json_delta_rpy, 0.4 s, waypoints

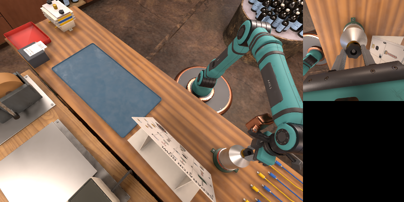R 508 523 220, -1 1 -100, 89 45 0, 41. Base. Camera 961 376 874, -31 -35 -88, -84 53 8

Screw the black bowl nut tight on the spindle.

{"arm": {"rotation": {"roll": -0.1, "pitch": 0.0, "yaw": 2.7}, "grip": 0.28}, "base": {"forward": -0.1, "left": -0.2, "turn_left": 0.0}}
